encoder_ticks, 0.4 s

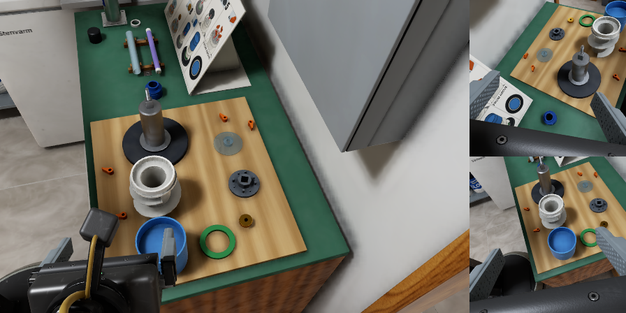R joints 83 50 -57 123 -65 22 -97, 453 -132 391, 2 76 -65, 100 0 3, 110. L joints 68 106 -62 117 -45 30 -129, 406 493 366, 55 -54 -63, -83 -46 -32, 110. Torso joints 820. Camera 541 -329 837, 12 57 -81, 99 -12 6
2990,2620,1397,3446,1308,2293,948,110,2826,3259,1345,3382,1539,2394,576,110,820

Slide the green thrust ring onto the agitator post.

2989,2620,1397,3445,1308,2294,947,110,2789,3096,1319,3300,1578,2397,586,110,820
